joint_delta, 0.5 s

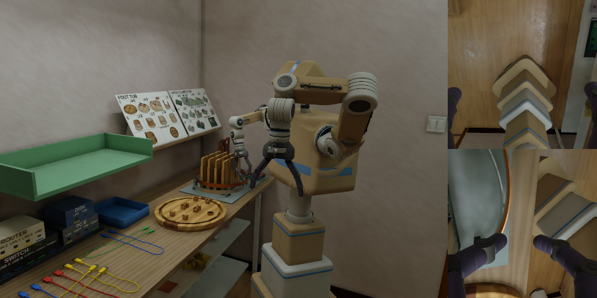R joints 86 113 -100 126 -79 12 -33, 104 -463 129, -9 31 -95, -69 66 29, 27, tips 0 -24 145, 0 19 145. L joints 157 44 -141 105 -84 41 -88, 335 399 375, 0 0 -100, 77 -64 0, 126, tips 0 75 146, 0 -74 147. Torso joints 553. Base. Camera 766 1233 716, -29 -93 -24, -95 30 2

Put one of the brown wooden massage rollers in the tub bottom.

R364707442391687433178509t500498501i500507502 L498500500500502498502500 T501 B500500500
